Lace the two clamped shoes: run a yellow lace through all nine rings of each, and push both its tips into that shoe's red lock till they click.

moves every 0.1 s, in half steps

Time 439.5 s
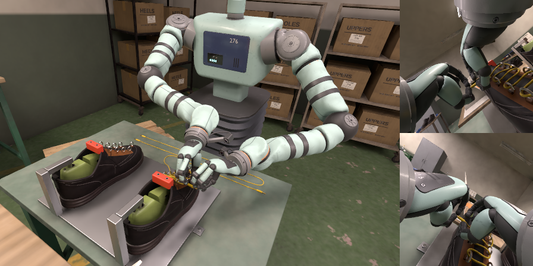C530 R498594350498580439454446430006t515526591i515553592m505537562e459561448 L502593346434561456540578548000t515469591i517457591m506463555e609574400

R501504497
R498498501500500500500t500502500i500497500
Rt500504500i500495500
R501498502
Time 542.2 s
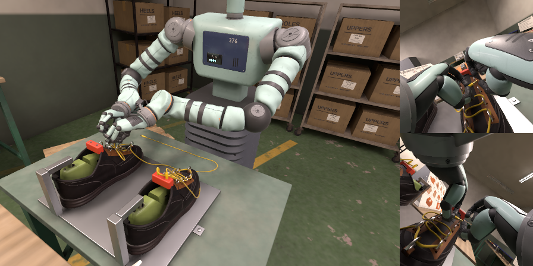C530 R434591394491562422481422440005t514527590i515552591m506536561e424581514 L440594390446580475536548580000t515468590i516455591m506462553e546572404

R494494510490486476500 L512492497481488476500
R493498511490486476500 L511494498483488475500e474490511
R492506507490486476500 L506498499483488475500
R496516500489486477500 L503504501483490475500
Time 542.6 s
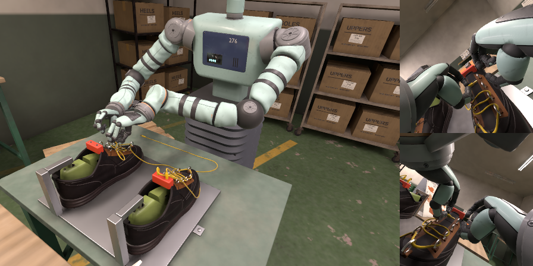C530 R433592396511556418472423443005t514527591i515552591m506536562e428585518 L442594389465585460538552576000t515468590i516455591m506462553e540571407

R496520500493488481500 L501508502485492479500
R497520499496490486500 L499510503489494485500
R500512500498494492500 L499506503493496492500
R501502502501498497500
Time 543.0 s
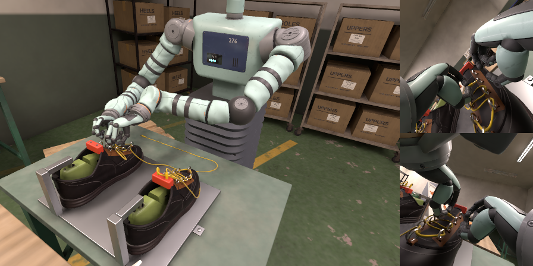C530 R432596395523551417467424444005t514527591i515552591m506536562e435590517 L442596389476584452541554574000t515468590i516455591m506462553e536570411

L504498500
R503496501
hold
hold
hold
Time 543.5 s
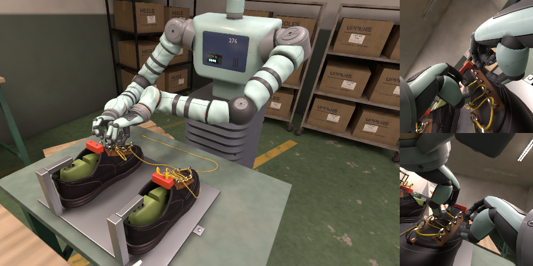C530 R432596395523551417467424443005t514527591i515552591m506536562e434590517 L442597389477584451541554574000t515468590i516455591m506462553e536570411

R505498497 L500498504498496501500
R507502492498498501500 L495500507496494500500
R507502489497496502500 L491500508496496500500e479488512
R507502489 L490500506e480482505
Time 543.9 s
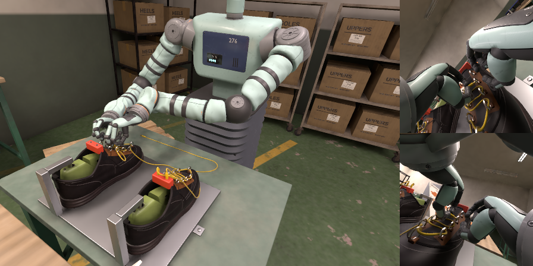C530 R433597394524551417468424444005t514527591i515552591m506536562e436591515 L441597389478583449539555574000t515468590i516455591m506462553e533570413

R507502492 L487500505e481482504
R508500493 L490500506e482484506
R506500494500498500500 L495496503e490490503
R504500495t500503500i500498501 L501496502e496496500
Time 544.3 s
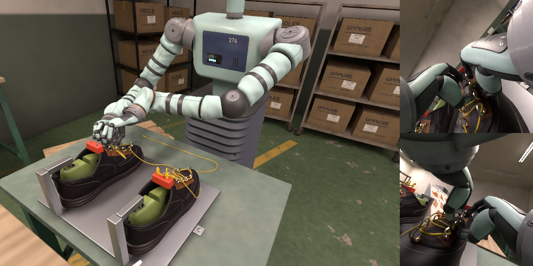C530 R434598392525550417469423444005t514527591i515552591m506536562e437592513 L438598390478583448538556573000t515468590i516455591m506462553e530567414

Rt500505500i500496501
R503498498i500495500
Rt500504500i500495500
Ri501495500
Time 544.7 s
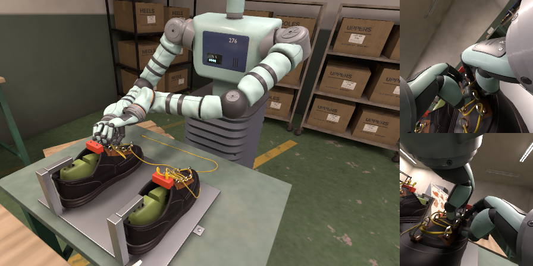C530 R434599391525550417469423444000t514531591i515547592m506536562e438592513 L438598390478583448538556573000t515468590i516455591m506462553e530567414

Rt500498500i501495500
R503496501t500500498i500498498
Rt501504497i501497497m500500498
Rt501507496i501496496m500500497
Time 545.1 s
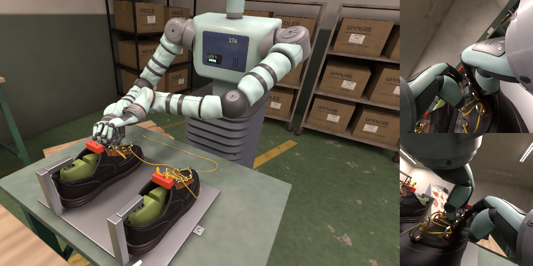C530 R434598391525550417469423444000t515531590i516545592m506536562e437592513 L438598390478583448539556573000t515468590i516455591m506462553e530567414

hold
Rt501506498i501494497m500500497
Rt500503499i500496498
R501496502t500501500i500498499m500500497 L501498502t501493496i502507496m500501502
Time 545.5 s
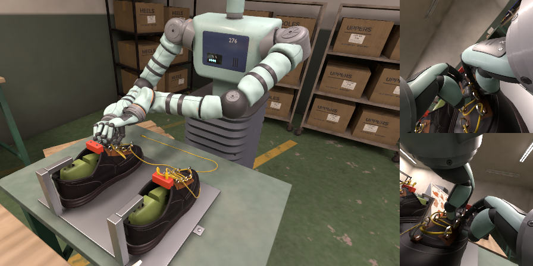C530 R434599391525550417469423444000t515533590i516545591m506537558e437592513 L438598390478583448538556573000t515468590i516455591m506462553e530567414

Lt500500499i500499499m500500505e493490500
Rm500500498 Lt500505500i498493500m500501508
R500498500t500503499m500501498 Lt499506501i496492500m500501507
Ri500497499 Lt500506501
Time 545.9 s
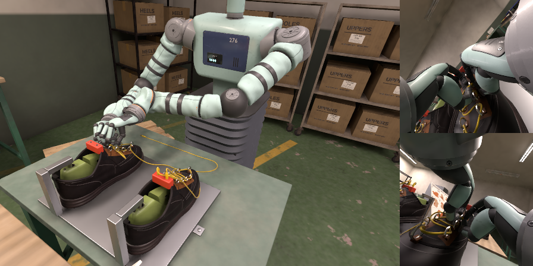C530 R434599391525550417469423444000t515532590i516545591m506537555e438592513 L438598391478583448538556573002t515471590i516450591m506464560e530566414

R501496502 L503494501t500503500i499498500
R494496506502504503500 L507480508505502501500t500501500e504492486
R485496511504506507500t501504499i501496498 L508468514510504506500e510490478
R482496513509508511500m500500499 L503472512518508511500
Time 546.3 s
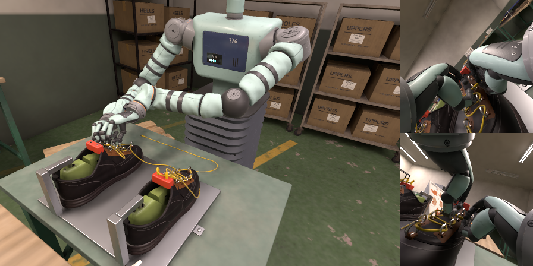C530 R431599393522552418470423443000t515532590i516545592m506538555e436591514 L438595392476584452539554575006t514474590i515447591m506464562e531565411

R482492513512512516500 L493482508524514514500
R485488514514514520500i501495498 L488492507527516514500t500499500
R486486515518516522500t500505497m500500499e431434505 L487494505528514516500
R486488515518518522500i500495497e439434498 L484496505528514516500
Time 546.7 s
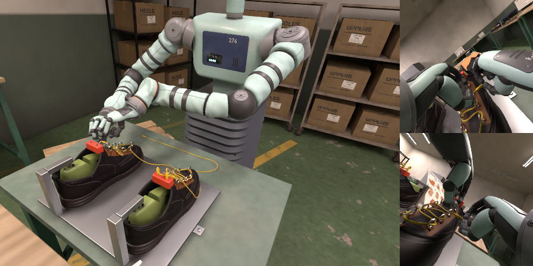C530 R427597396505563422474426438000t515533590i516543592m506538554e423581517 L435593394463589473542542580005t514474590i515447591m506464562e534564406

R489490513514516520500t501506497e458450495 L484498505524514514500
R495492507510508513500i501494496e478472494 L493498504514508508500
R499494503t501507497e494490497
Re499498498
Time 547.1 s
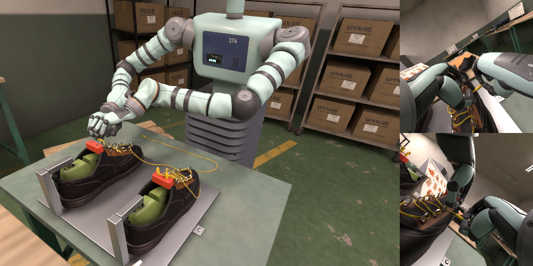C530 R424597397494568427477428435000t515533590i516543591m506538553e418574516 L432593395456588485544536582005t514473590i515447591m506464562e536563404

hold
hold
R503496501
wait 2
L493508504499500498500
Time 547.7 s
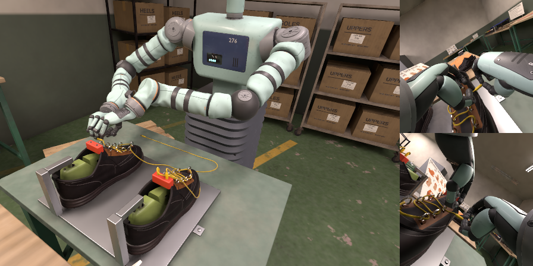C530 R424597398494568427477428435000t515533590i516543591m506538553e418574516 L432593395456588485544536582005t514473590i515447591m506464562e536563404

L483518507500498496500
L485518506
L492514502499500498500
L498506501
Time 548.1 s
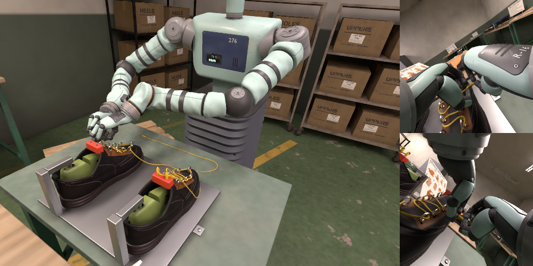C530 R424597398494568427476428435000t515533590i516543591m506538553e418574516 L429598396458589484545535582005t514473590i515447591m506464562e532563408

Lt500498500i500503500
L503496501t500496500i500505500
hold
L501496502t500497500i500505500
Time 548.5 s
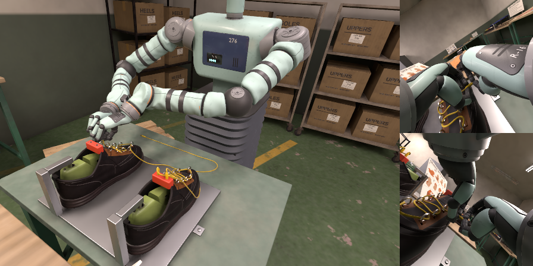C530 R424597398494568427477428435000t515533590i516543592m506538553e418574516 L429598396458589484545535582000t514470590i515452592m506464562e532562408

Lt500502500i500505500
Li500505500
Lt501498499i501502499
L503498501t501492497i501505496m500500498
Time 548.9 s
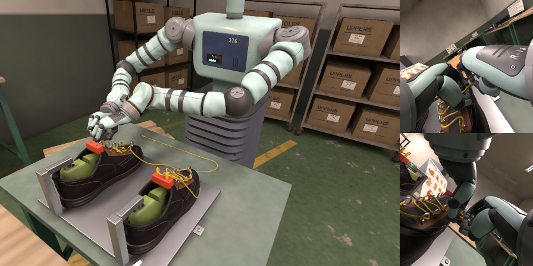C530 R424597398494568427477428435000t514533590i516543592m506538553e418574516 L429598396458589484545535582000t515471590i516455592m506464562e531562408

Lt501488494i502509493m500500497
Lt501487494i502511493
Lt501492496i501507496m500500497
Rt501504498i501497498 Lt500496499i500505498
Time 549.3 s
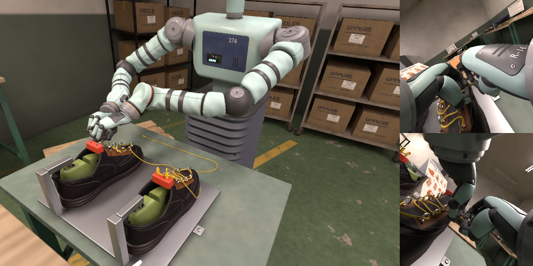C530 R424597398494568427477428435000t515533590i516544592m506538553e418574517 L428598396458589484545535582000t515468589i516455591m506464558e531562408

Rt500501500i500499500 L501496502m500500497
R501496502t500499500i500501500 Li501505498
Rt500498500i500502500 Lt501497499i501504498m500500498
Rt500497500i500502500 L506486499501500502500m500499499
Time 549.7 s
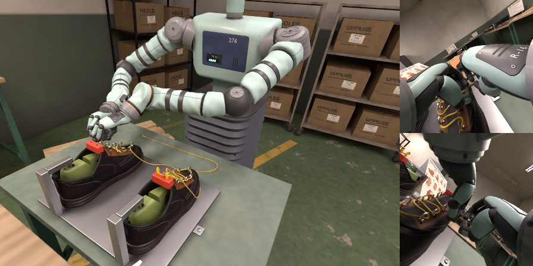C530 R424597398494568427477428435000t514531591i516545592m506538553e418574517 L428598396458589485545535582000t515469590i516455592m506464555e531562409

Rt500497500i499503500 L514468492505500504500
R503490498501502502500t500494500i499507500m500499503 L530462480511502507500e533494462
R507478496504502507500t500496499i499507499m500500505 L551464464516502512500t500495497i500505497e558498448
R510468497506502510500t500498500m499500505 L566474450517502513500i501506497e576504444
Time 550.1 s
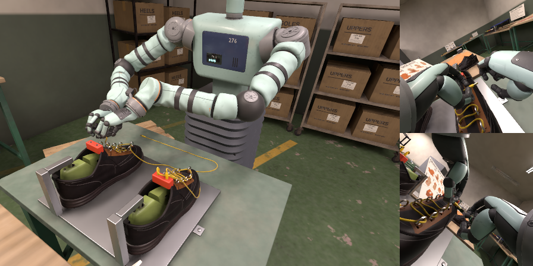C530 R425594397491569429478429433006t514526590i515552591m506537557e416572515 L436590391452587493543531585000t515469590i516455592m506463555e539562401

R510464497507502512500i500501500m499500505 L575488442518502515500t500494497e586508450
R514466492509504511500m500500504 L577504441518502515500t501493497e591510458
R519468489510504513500m500499503 L575516442518502515500i501507496e591510466
R528478484511504515500m500500502 L571532447519502512500t501492496i501508495e584512477
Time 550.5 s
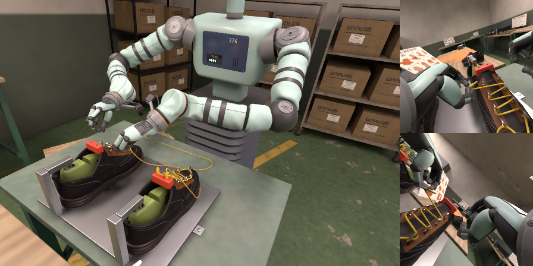C530 R427588395482573434483431429006t514526591i515553592m505536561e412565511 L452593378443582506542523588000t515468590i516456592m506463555e559564391

R534488475511504515500 L564544451517502513500e575514489
R538494471509504516500 L553542460514502513500t501491495i501509494
R539496472509504516500 L538532473511502507500i500509494
R537498476511504515500e514504448 L509516492506500503500t502490494i500509493m500500499
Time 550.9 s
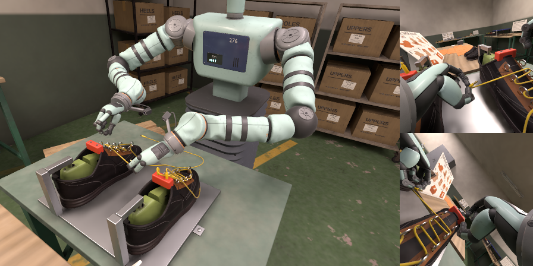C530 R434587390473575439488435425006t514526591i515552592m505537562e414566500 L461601371437577514541518589000t515468590i518456592m506463555e573567390

R534502478510504513500e515504450 L476500514
R525506483509504511500 L453490530t502489494i502511493
R517510490505502509500 L441486537
R511508496503500505500 L446484534t502488493i503511492m500499499
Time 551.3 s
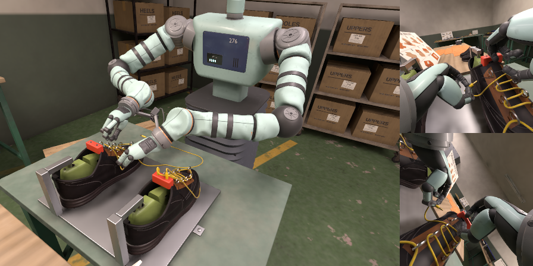C530 R439589386465576445491439422006t514526591i515552592m505537562e418568492 L452600376437576515541517590000t515468590i516456592m506463554e564568392

L464484526
L483486515
L494492506
hold
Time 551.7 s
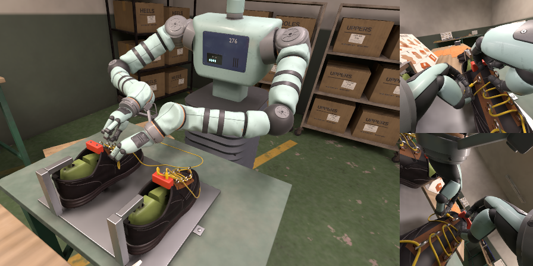C530 R440590386464576445492439421006t514526591i515552592m505537562e418568492 L446598379437576514541517590000t515468590i516456592m506462553e559568394

L503496501
hold
hold
R500500500 L499494503498506504500
R500504496498502501500 L496492505497510506500
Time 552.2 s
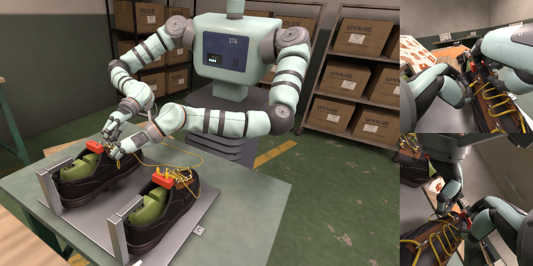C530 R440590385464576445492439421006t514526591i515552592m505537562e418568492 L446598380436575515543519588000t515468590i516456592m506462553e559568394

R500506493 L491490508e494490497
R499508494 L489488509499502503500e486490499
R497506495501500502500 L487488510
R498504497 L489488509
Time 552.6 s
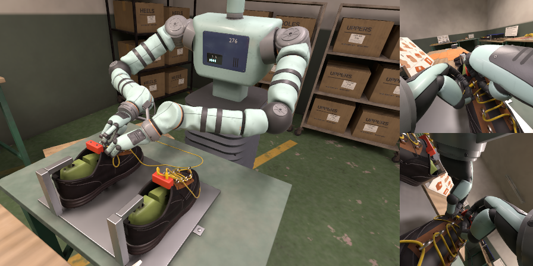C530 R439593384463575446492439421006t514526591i515552592m505537562e419569491 L443596381435574516545520587000t515468590i516456592m506462553e557567394

R501500497 L494490506
R501500497t500502500i500497500
Rt500505500i500495500
R500500500i500495500
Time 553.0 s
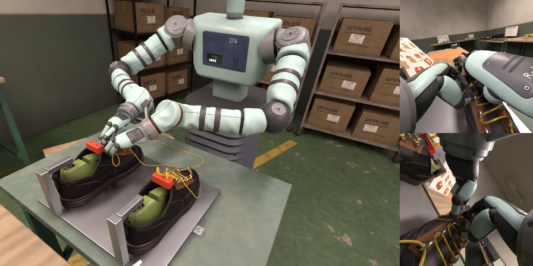C530 R439593383463575445492439421001t514529591i515549592m505537562e419569490 L442595381435574516545520587000t515468590i516456592m506462553e556567394

Ri501495500
Rt501503500i501495500
R503496501i501495500
Rt500504500i500500499
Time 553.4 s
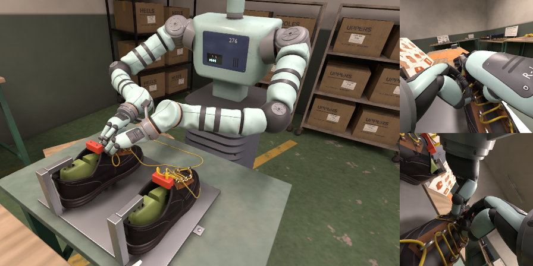C530 R438593383463575446492439421000t515532591i516545593m505537562e419569490 L442595382435574516545520587000t515468590i516456592m506462553e556567394

Rt500502498i500497498
Rt501505496i501494496m500500498
Rt501507495i501491495m500500497
hold
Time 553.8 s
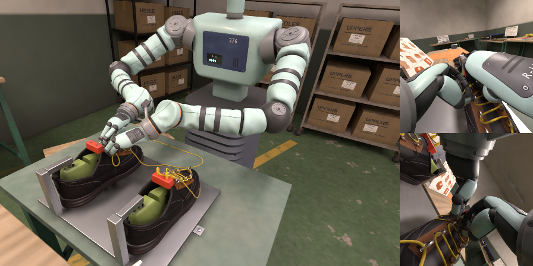C530 R438593383463575445492439421000t515533590i516544591m505537560e420569490 L442595381435574516545520587000t515468590i516456592m506462553e556567394

Rt501506497m500500497 Lt501491495i502509494m500500499
R501496502 L501496502t501497498i501503498m500500499
Ri501493497m500500497 Lt500501500i500499500m500500501
Lt500501500m500500501
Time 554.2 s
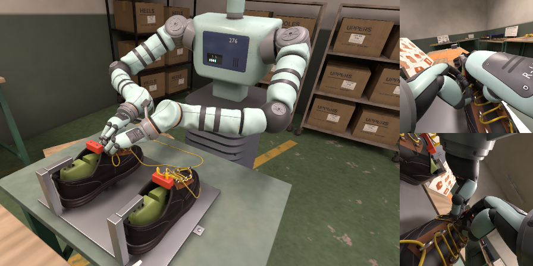C530 R438593383463575445492439421000t515533590i516543591m505537557e419569490 L442595382435574516545520587000t515469590i516455592m506462553e556567394

Rt500504498i501496498m500500497 Lt500502500i500498500
Rt500503498i501497498 Lt500503500i499497500
R499496503t500502499m500501498 L502494503t500506500i499493500m500500501
R493490508499502505500m500501500 L510484501498498504500t500506500m500501504
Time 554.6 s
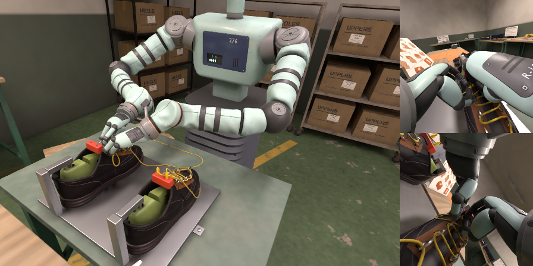C530 R438593383462575445492439421000t515532590i516543592m505537554e419569490 L442595382435574516544520587005t515474590i515450592m506462554e556567394

R487484514497504511500m500500501 L518472499493498508500m499500505
R483480519491504512500 L513474506487496517500t500499500m499500505
R481478523483500515500 L503480512484494523500m500501504
R479480524480496514500e488496530 L494486517480492525500m500501503
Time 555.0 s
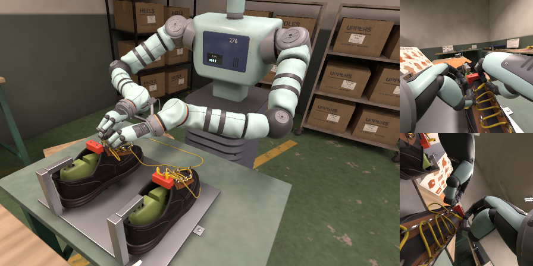C530 R433589387455566440497431427000t514532590i517543592m505537555e418569495 L444590383425566506537535586006t515474590i515448592m505463560e560572397

R482484520481496511500t501505498 L488488519479492528500m500501502
R490490510488498507500m500500499 L486492520481492527500e489544548
R498494504i500496498 L488496519484494523500m500500501e488536544
L495498512
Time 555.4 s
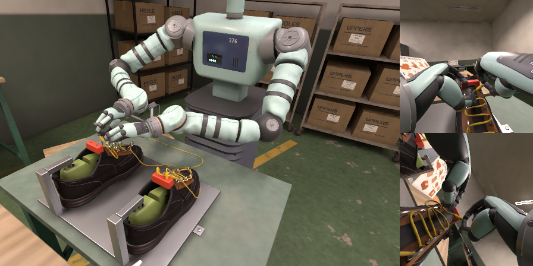C530 R431587389453559434501426432000t515532591i516544592m505537554e416569499 L440588386415553495527550582005t515474590i515448592m505464562e558582406

Rm500501499
Rt501505497 L503496501499500503500
Ri501495497m500500499
Rm500500499
hold
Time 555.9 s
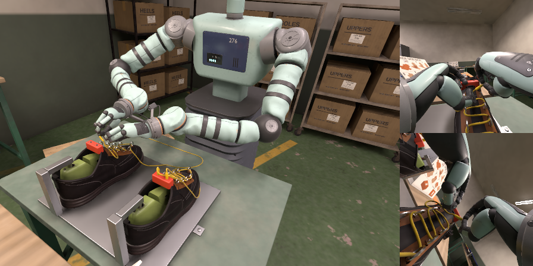C530 R431587389453559435501426432000t515532591i516544592m505538553e416569499 L440588386414551495525552582005t515474590i515448592m505464562e558583408

hold
Rt501506497 L486502504499498498500
L471506505
L471506505
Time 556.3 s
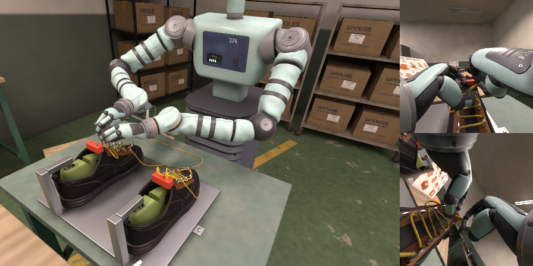C530 R431587389453559435501427432000t515532591i516544592m505538553e416569499 L436590387414551494525552582005t515474590i515448592m505464562e554583409

L480506502
Ri501494497 L491500501
Ri501494496 Lt500498500i500503500
Lt500496500i501505500
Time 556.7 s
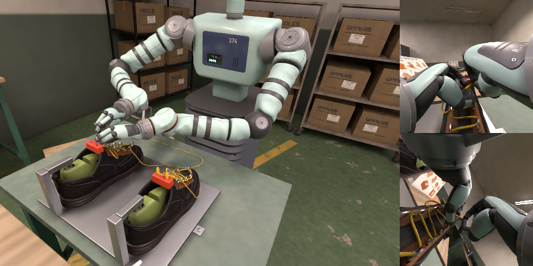C530 R431587389453559435501426432000t515532591i516544592m505538553e416569499 L434591387414551494525552582004t515473590i515449592m505464562e551582411

Rt501507496 Lt500496500i501505500
L501496502t500497500i501505500
Lt500497500i500505500
Lt500501500i500501500
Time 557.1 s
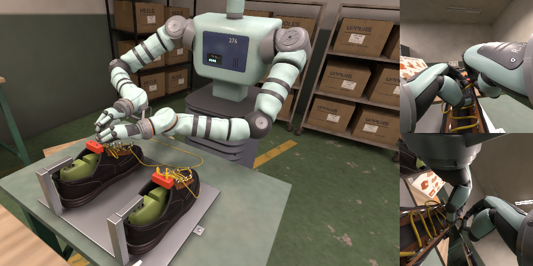C530 R431587389453559435501426432000t515532591i516544592m505538553e416569499 L433591387414551494525552582000t515470591i516454593m505464562e551582411

Ri501493496 Lt501497498i501504497m500500499
Lt501492495i502508494m500500497
Lt502489493i502510492
Lt501490494i501509494m500500497
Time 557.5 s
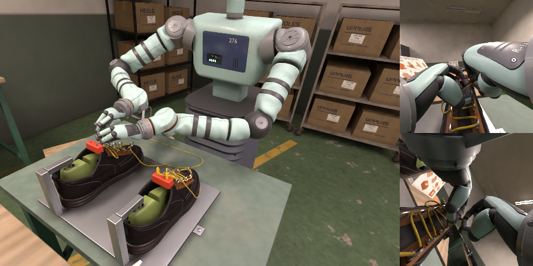C530 R431587389453559435501426432000t515532591i516544592m505538553e416569499 L433591387414551494525552582000t515468589i517456590m505464559e551582411

Lt501490495i500511494m500500497
hold
Li502510494m500500497
hold
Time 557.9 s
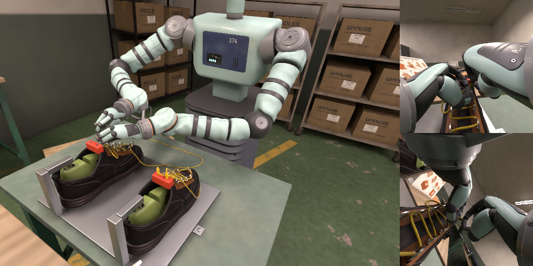C530 R431587389453559435501426432000t515532591i516543592m505538553e416569499 L433590387414551494525552582000t515469590i516456591m505463556e551582411

Rt501504498i501496498
Rt500501500i500499500 L501496502m500500498
R501496502t500499500i500501500
Rt500498500i500502500
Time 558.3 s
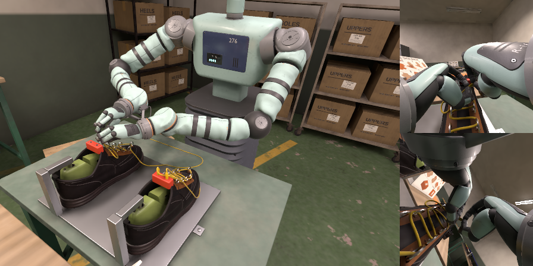C530 R431587389453559435501426432000t515531591i516544592m505538553e416569499 L433590387414551494525552582000t515469590i516456591m505463554e551582411

R503496501498498497500t500497500i500503500 L504494502498498497500t502489494m500499499
R504498500495492487500t500497500i499503500 L507494500494492485500
R504496502492486479500t500495500i499507500m500499503 L511494498491486477500
R502490508492484475500t500497500m500500505 L512494500490484476500e486490499
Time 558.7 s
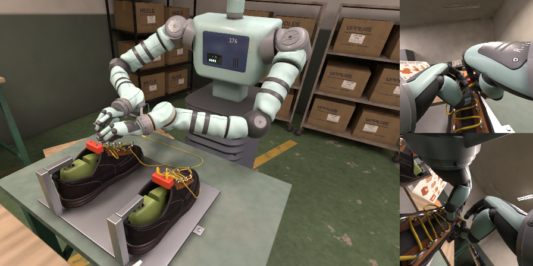C530 R432587389465561429497424435004t514527591i515550592m505537554e416568501 L435590386422561485525553581000t515469590i516456591m505463553e550581411

R498488513491484473500m500500505 L513494502489484474500
R495488515492484475500m500500505 L512494500488484472500
R492490514492486475500m500499504 L512492500489484474500
R491494512492486475500m500499504e495496524 L512494500489484474500
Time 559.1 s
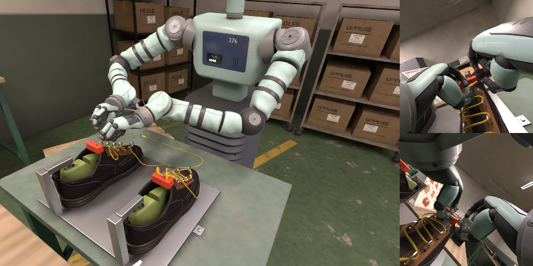C530 R431586392487562423489421439006t514526591i515552592m505537560e414567508 L437590386438573471527554580000t515469590i516456591m505462553e546580412

R493496508492484475500e500504521 L512494500489484474500
R498500501492484475500 L511494498489484474500
R502506496492484475500 L509496499489484474500e469486511
R501508495492482475500 L507498500490484476500e468476505
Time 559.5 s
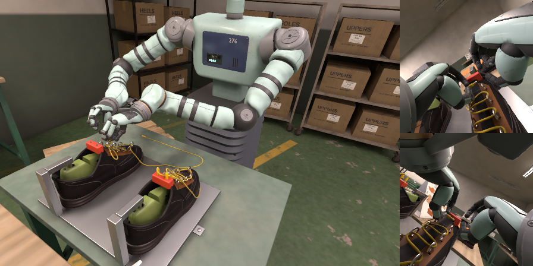C530 R430587391509558419480421442006t514526591i515552592m505536562e416571512 L440590385458581458528555579000t515469590i516456591m505462553e540578416

R500510493492482475500 L505500501490484476500e465472504
R497514495492484475500 L501502502489484474500e461468509
R495522499494486478500 L499506503490486476500e460470511
R494522501497490483500 L498508504494490482500
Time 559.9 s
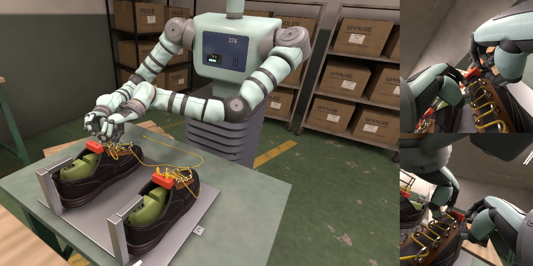C530 R430590390527551418474422443006t514526591i515552592m505536562e431588512 L440592385477583449529556578000t515469590i516456591m505462553e532572417

R498514501497494490500 L499508503496494489500e479482508
R502504499
R504498500499500498500
hold
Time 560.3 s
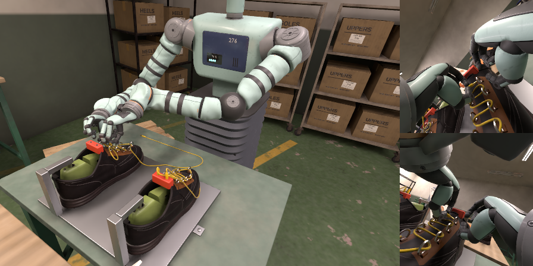C530 R429593390532549418471423443006t514526591i515552592m505536562e437592510 L440593385482583447530556577000t515469590i516456591m505462553e530570418

hold
hold
R505498497 L498498501497502502500
R508500493498502501500 L494498501493504504500e498490492
R511502491496502500500 L492500502
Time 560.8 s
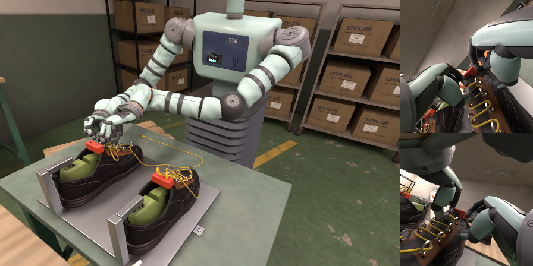C530 R430593390531548418471423444006t514526591i515552592m505536562e438592509 L439593385480581445531558576000t515469590i516456591m505462553e530570418

R511502491496502500500 L490500503e486482499
R509500492e521510485 L489498504e484478500
R506500494500502500500 L490498503e486482504
R506500494 L495498503i502511493e490490503
